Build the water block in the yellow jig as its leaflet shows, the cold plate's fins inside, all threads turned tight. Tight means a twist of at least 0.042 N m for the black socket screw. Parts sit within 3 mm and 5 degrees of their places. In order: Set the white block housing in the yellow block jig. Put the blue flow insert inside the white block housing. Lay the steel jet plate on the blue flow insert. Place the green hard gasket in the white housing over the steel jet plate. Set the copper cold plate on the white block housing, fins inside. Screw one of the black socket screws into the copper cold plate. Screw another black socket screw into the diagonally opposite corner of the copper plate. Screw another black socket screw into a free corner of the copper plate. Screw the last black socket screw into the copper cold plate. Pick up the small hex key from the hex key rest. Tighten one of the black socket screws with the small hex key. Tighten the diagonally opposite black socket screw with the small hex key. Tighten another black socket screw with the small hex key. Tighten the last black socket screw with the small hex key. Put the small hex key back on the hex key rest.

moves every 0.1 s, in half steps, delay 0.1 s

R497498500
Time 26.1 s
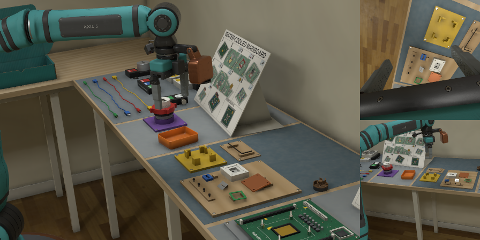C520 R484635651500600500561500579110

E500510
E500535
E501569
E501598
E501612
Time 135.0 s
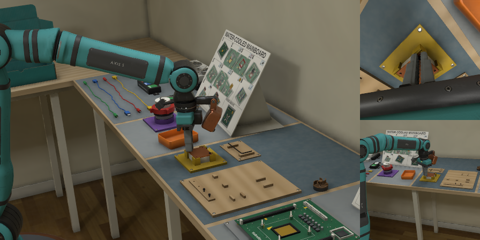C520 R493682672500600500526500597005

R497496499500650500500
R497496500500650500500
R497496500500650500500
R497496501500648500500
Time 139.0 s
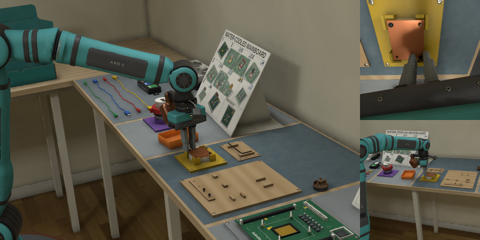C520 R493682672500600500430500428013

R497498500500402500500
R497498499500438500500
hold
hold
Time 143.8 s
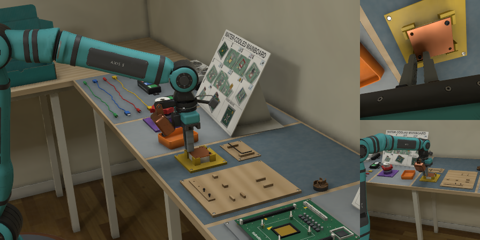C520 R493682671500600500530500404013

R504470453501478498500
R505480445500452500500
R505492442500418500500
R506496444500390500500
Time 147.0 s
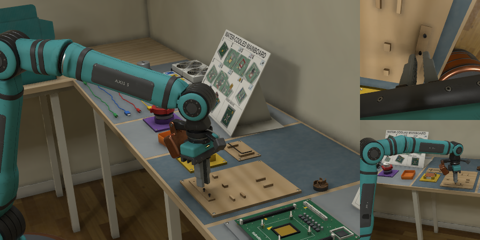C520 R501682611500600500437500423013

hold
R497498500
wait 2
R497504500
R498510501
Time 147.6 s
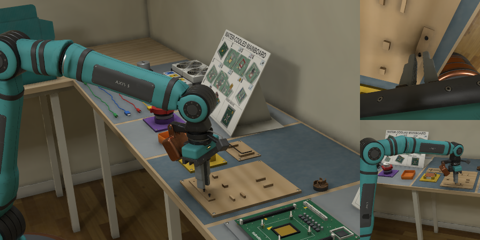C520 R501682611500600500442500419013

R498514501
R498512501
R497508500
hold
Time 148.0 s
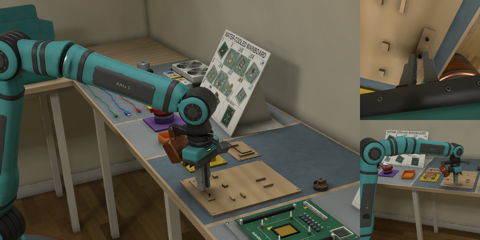C520 R501684611500600500441500419013

R497500500
hold
hold
R497496500499500498487
hold
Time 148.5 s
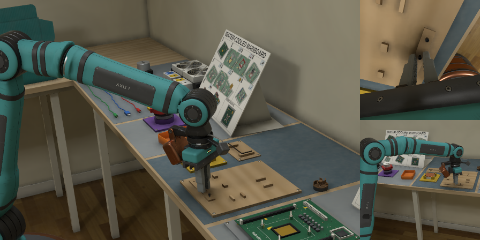C520 R501685611500600500441500419013

hold
hold
R498498501
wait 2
R497498500
R497496500500498500500
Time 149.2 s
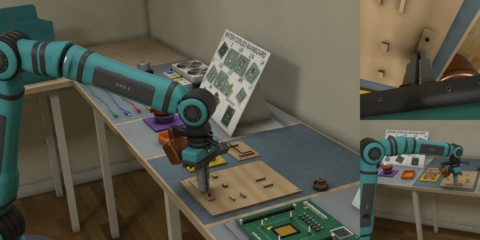C520 R501685611500600500441500419005

R497480500500496500500
R497462502500492500500
R498446521500488500500
R498442546500484500500
R500454582500480500500
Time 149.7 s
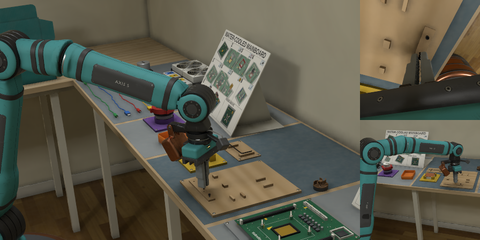C520 R501681612500600500444500417005

R501472613500478500500
R502486634500478500500
R502494646500478500500
R501496648502478499500
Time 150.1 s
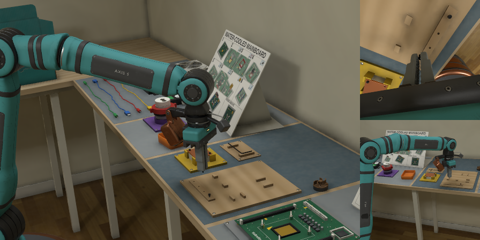C520 R502676626500600499454499411005

R500496647502478499500
R500498647502478499500
R501498647502478499500
R500498646502478499500
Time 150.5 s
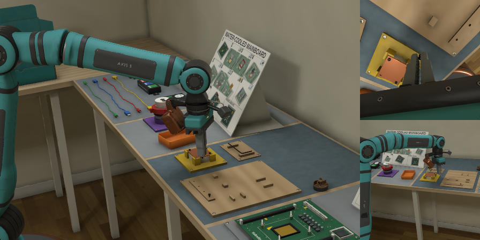C520 R502676649500600499464499407005

R499498638502478499500
R501508609502482499500
R500520573500486500500
R499522535500490502500
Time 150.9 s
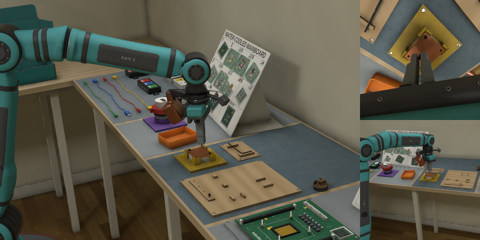C520 R503676673501600499476500403005

R499514515
R498502502502498500500
R498498500
hold
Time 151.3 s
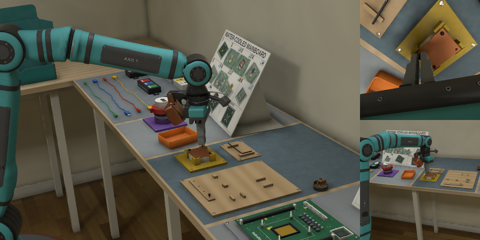C520 R503679676500600500480500402005

hold
R498500498
R498502498
R498506498
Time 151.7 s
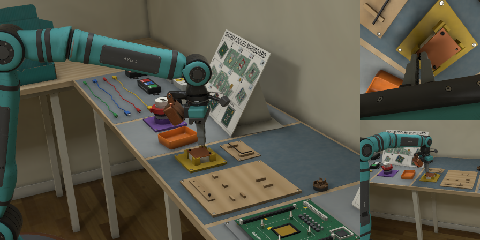C520 R503679676500600500479500402005

R498508498
R498510498
R498508500
R496506501
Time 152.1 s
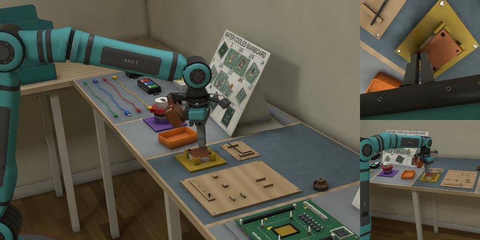C520 R503681675500600500479500402005

hold
hold
R498498498500524500500
R498498500500552500500
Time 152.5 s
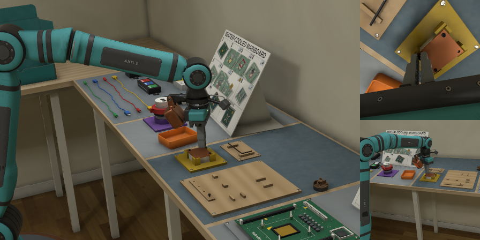C520 R503681676500600500478500402005

R498498498500592500500
R498498499500620500500
R497498499500638500500
R497498499500646500500
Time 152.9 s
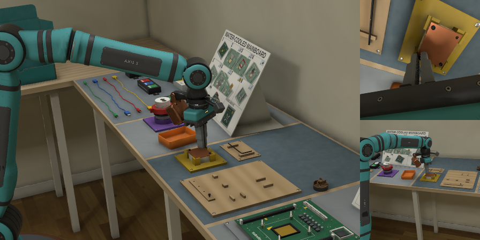C520 R503682675500600500430500429005

R497498500500648500500
R497498501500648500500
R496498500500648500500
R496498499500650500500
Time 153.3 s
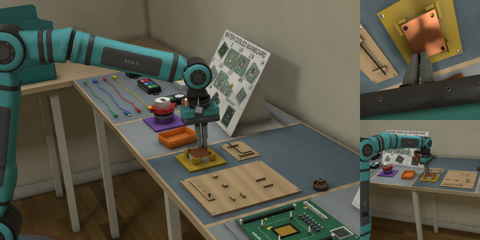C520 R503682675500600500400500500005

R496498500500650498500
R496498499500650498500
R496498500500650500500
R497498500502650499500
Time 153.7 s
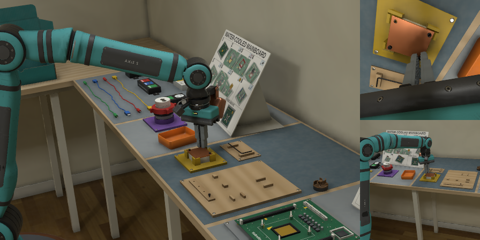C520 R503682675500600500431500573005

R497498500500650500500
R497498501500648500500
R496498500500648500500
R496498499500648500500
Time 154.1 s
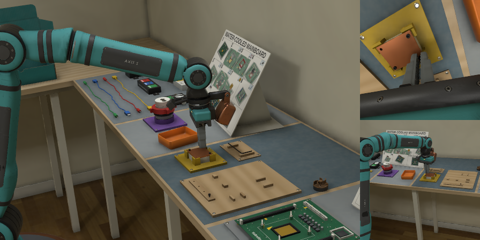C520 R503682676500600500504500600005

R496498500500650500500
R496498501500650500500
R497498499500650500500
R497498500500650500500
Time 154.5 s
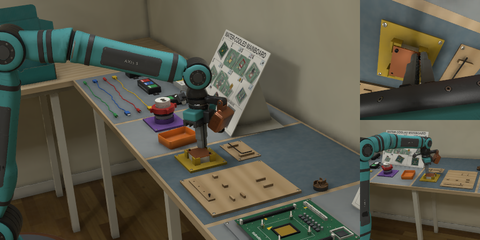C520 R503682676500600500568500573005

R497498500500650500500
R497498501500650500500
R498498499500650500500
R498498500500648500500
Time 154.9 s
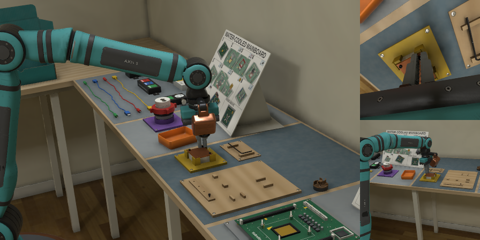C520 R503682676500600500600500501005

R498498500500648500500
R498498499500648500500
R497498499500638500500
R497498500500618500500
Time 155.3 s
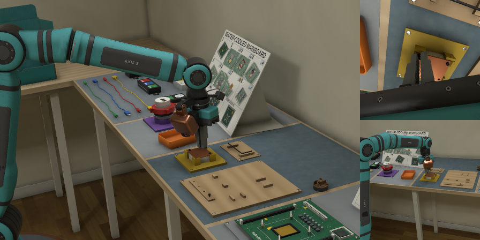C520 R503682676500600500564500423005

R497498500500568500500
R496498500500508500510
R496498498500446500508
R496498498500400500500
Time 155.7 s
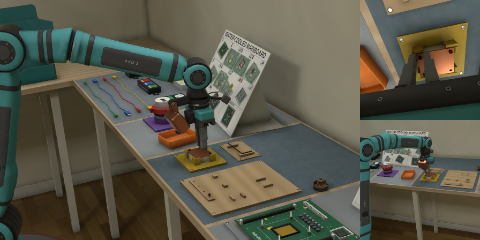C520 R503682676500600500542500409015

R498496499500370500500
R497496500500356500500
R497496500500352500500
R497498499500352500500
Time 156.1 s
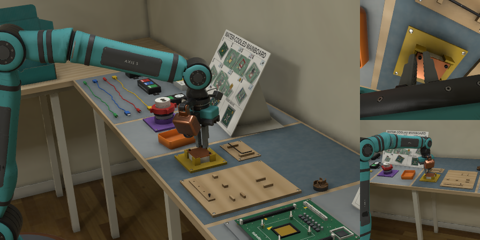C520 R503682676500600500589500455013

R498498501500352500500
R498498500500350500500
R498496500500350500500
R498496500500350500500
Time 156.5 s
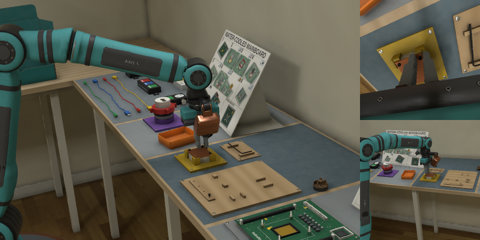C520 R503682676500600500594500533013

R498496499500350500500
R497498500500350500500
R497498500501350499500
R497498499502352499500
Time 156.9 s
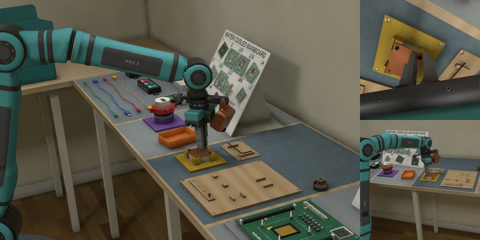C520 R503682676500600499542501591013

R497496499500352500500
R498496498500352500500
R498496500500350500500
R498498499500350500500
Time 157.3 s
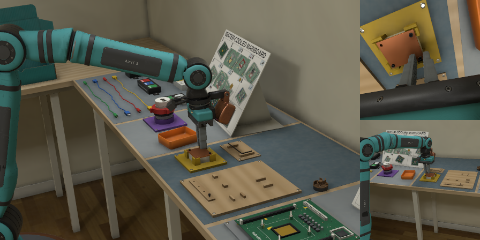C520 R503682676500600500464500593013

R497498501500350500500
R497498500500350500500
R497496500500350500500
R497496499500350500500
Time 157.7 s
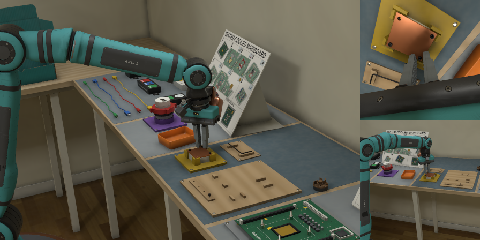C520 R503682676500600500404500528013

R498496499500352500500
R498498500500352500500
R498498500500352500500
R498498499500350500500
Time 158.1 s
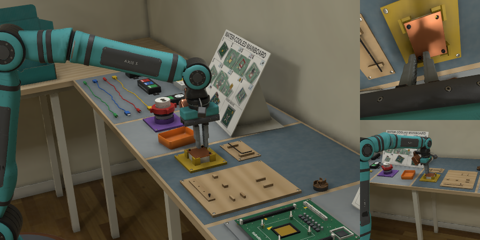C520 R503682676501600500413500451013

R498496499500356500500
R497496500499374502500
R497496500498402501500
R498498501498438501500
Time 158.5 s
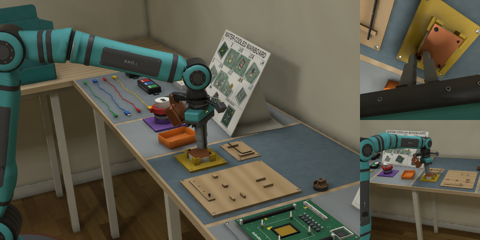C520 R503682676500600500466500406013

hold
hold
hold
hold
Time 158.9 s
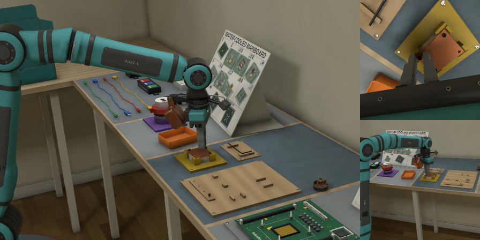C520 R503682676500600500479500402013

R496496499502524500487
R496496499502552500500
R496496499502592500500
R498496499500620500500
R497496499500638500500
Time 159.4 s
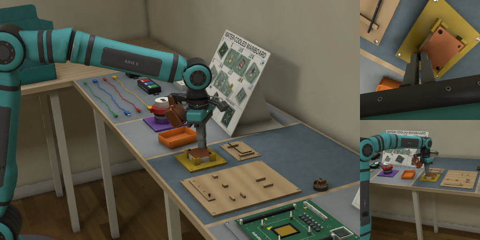C520 R503682676500600500460500409005

R497496499500648500500
R497496500500650500500
R497496501500650500500
R496496498500648500500
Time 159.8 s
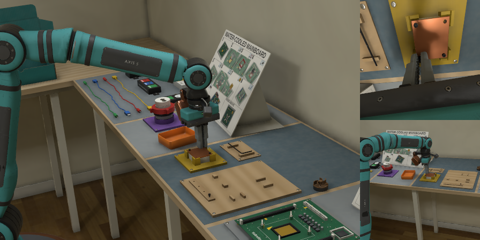C520 R503682676500600500408500462005

R496496499500648500500
R496496500500650500500
R496496499500650500500
R497496499500650500500
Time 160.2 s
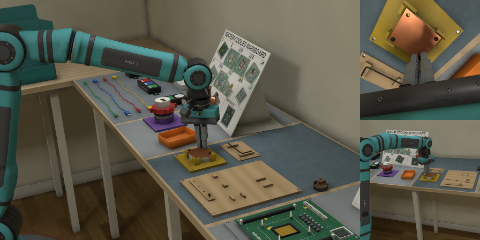C520 R503682676500600500413500549005

R497496500500650500500
R497496500500650500500
R496496500500650500500
R496496499500648500500
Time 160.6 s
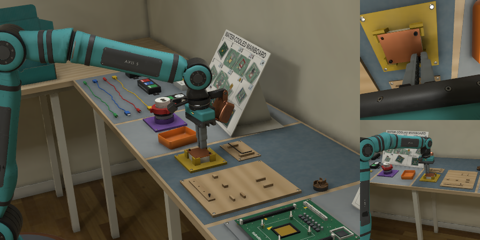C520 R503682676500600500475500597005

R496496499500648500500
R496496500500648500500
R496496499500650500500
R497496499498650501500
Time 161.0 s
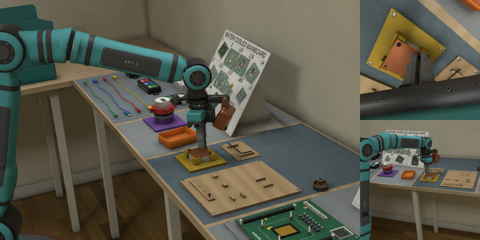C520 R503682676501600501543499590005

R497496500498650501500
R497496500500650503500
R497496501500650500500
R496496499500650500500
